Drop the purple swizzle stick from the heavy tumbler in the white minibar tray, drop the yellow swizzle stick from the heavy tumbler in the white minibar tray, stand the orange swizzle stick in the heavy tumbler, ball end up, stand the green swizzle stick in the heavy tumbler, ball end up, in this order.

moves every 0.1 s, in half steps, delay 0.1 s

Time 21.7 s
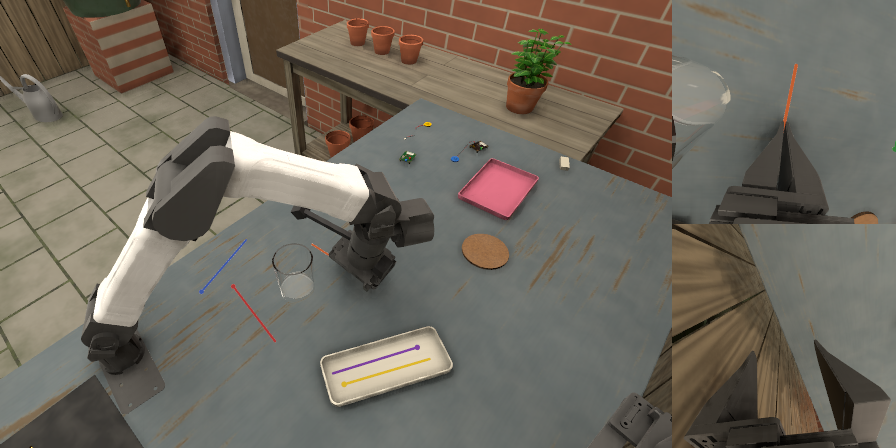C546 R566636265498600499437499577075 L497661373494596529560481578002

L501412492488500484500
L496396485480500476500
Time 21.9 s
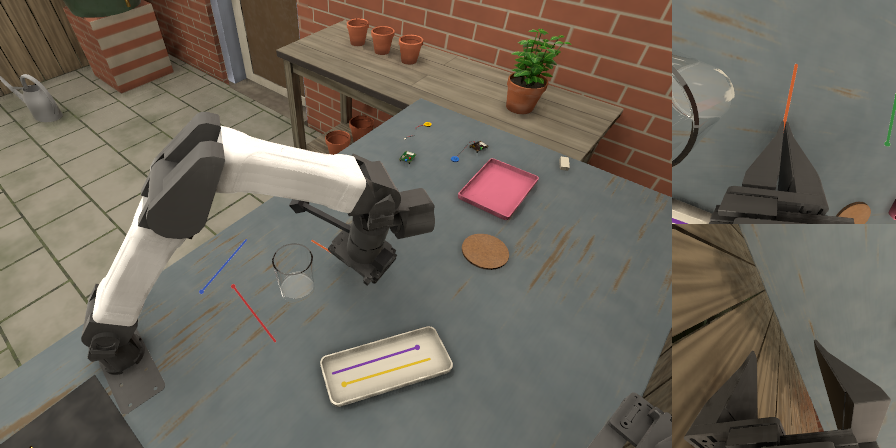C546 R566636265498600499437499577075 L497653373498597525559481578002

L488396477473498471500
L479410473472498470500
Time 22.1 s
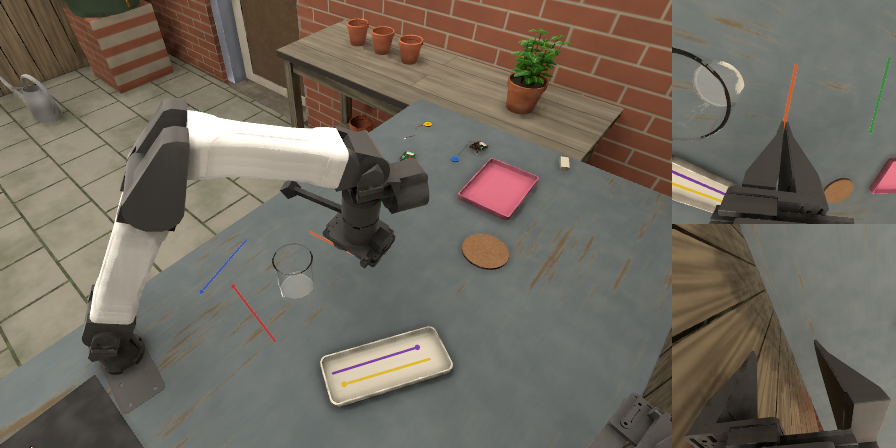C546 R566636265498600499437499577075 L496643371507598517557482580002

L475424472471498472500
L474434469471500472500
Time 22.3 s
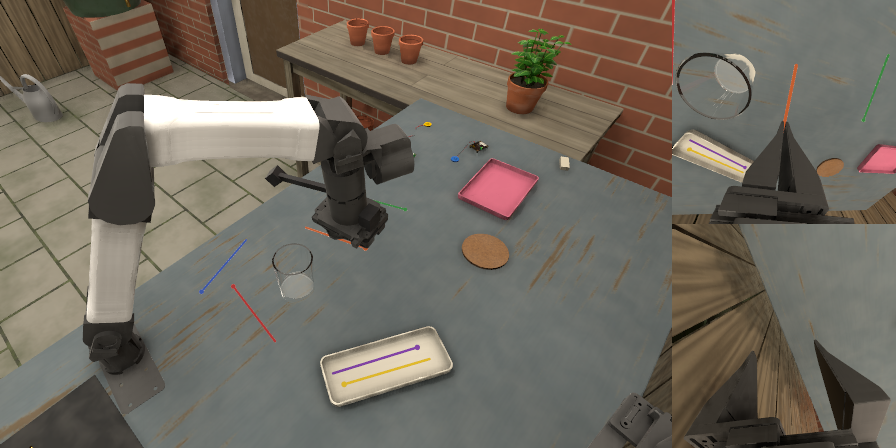C546 R566636265498600499437499577075 L494635368518598507554484582002

L474442469470500469500
L474448469470500469500
